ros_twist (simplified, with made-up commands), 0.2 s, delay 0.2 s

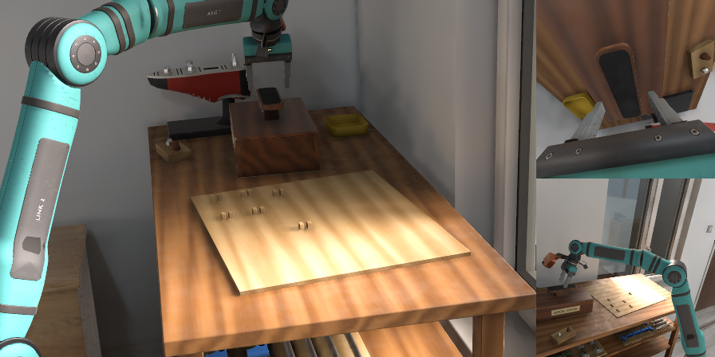R 893 213 980, 18 28 -94, -84 54 0, 76. Base. Camera -363 -1482 1472, 56 76 -33, 79 -61 -7

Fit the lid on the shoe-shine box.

twist: {linear: {x: -0.022, y: -0.032, z: 0.036}, angular: {x: 0.00, y: 0.00, z: 0.00}}
gripper: {position: 0.076}
cmd_vel: {linear: {x: 0.000, y: 0.000}, angular: {z: 0.00}}
